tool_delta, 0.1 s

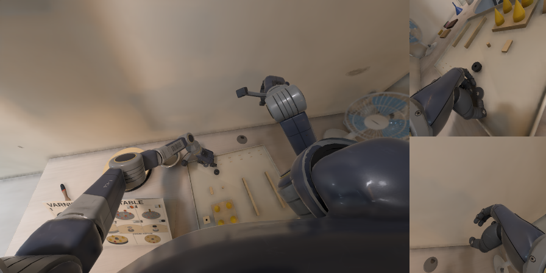R 228 366 421, 13 91 40, 27 -42 87, 36, tips 15 21 124, 23 72 125, 7 72 125, -10 40 66, -22 39 59. L 10 788 304, 0 100 0, -95 0 30, 22, tips 17 -22 106, 16 -75 107, 6 -43 74, -10 -40 66, -22 -39 60. Base. Head -17 57. Camera 787, 0 84 54, 100 0 0

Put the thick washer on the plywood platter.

R500500500t500499500m501500500r500500499l500500500 L501502502500500500499t500502501i500504501m500500500r500500500l500500499 B500500500
